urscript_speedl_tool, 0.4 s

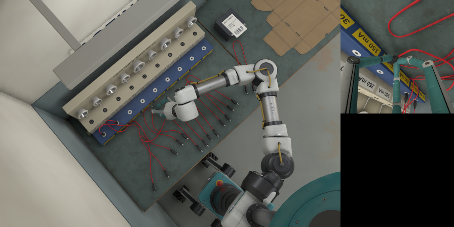R -77 1486 289, -50 85 18, -33 0 -94, 4, tips 0 -18 197, 1 2 199, -5 1 199. Base. Camera 1525, 0 98 18, 100 0 0

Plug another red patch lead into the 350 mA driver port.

speedl(in_tool([-0.019, -0.001, -0.182, 0.00, 0.00, 0.00]), a=5)
rq_move(181)
set_thumb([0.000, 0.000, 0.000])
set_index([0.000, 0.000, 0.000])
set_middle([0.000, 0.000, 0.000])
set_base([0.000, 0.000, 0.000])
